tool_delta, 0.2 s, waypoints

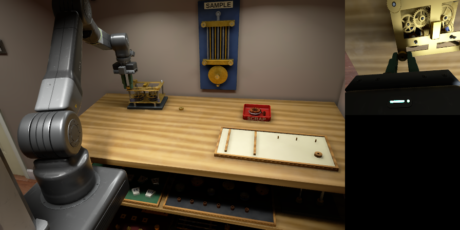R -262 467 1213, 0 100 -1, 97 0 -25, 22. Base. Camera 592, -4 47 88, 100 8 0

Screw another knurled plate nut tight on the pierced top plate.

R500500500500500513478 B500500500
